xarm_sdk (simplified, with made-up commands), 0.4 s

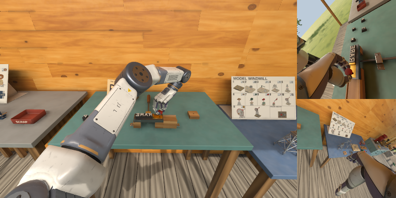R 538 -199 332, 0 0 -100, 100 0 0, 96, tips 15 -12 123, 21 106 124, 4 106 125, -13 107 122, -28 104 102. L 591 403 100, -1 0 -100, 94 -33 -1, 18, tips 15 -30 124, 24 -64 125, 6 -62 125, -10 -43 56, -22 -42 51. Head 42 28. Camera 118 61 483, 65 59 -47, 67 -74 0
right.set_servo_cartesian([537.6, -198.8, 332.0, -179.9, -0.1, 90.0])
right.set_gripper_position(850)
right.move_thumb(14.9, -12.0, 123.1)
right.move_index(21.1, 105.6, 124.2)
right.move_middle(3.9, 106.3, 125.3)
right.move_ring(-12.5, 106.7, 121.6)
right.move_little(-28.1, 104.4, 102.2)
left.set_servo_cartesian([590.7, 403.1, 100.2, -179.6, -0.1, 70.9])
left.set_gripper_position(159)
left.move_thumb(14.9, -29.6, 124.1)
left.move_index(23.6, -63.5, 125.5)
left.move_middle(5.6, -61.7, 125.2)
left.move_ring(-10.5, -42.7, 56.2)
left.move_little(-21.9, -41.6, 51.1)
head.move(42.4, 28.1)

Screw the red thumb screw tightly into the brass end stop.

right.set_servo_cartesian([537.5, -198.5, 332.0, -180.0, 0.0, 90.0])
left.set_servo_cartesian([590.4, 403.8, 92.1, -179.6, -0.2, 57.0])
left.set_gripper_position(31)
left.move_thumb(16.9, -45.9, 119.0)
left.move_index(22.8, -54.1, 122.2)
left.move_middle(6.3, -53.6, 121.1)
left.move_ring(-10.7, -43.0, 55.8)
left.move_little(-21.2, -40.8, 51.9)
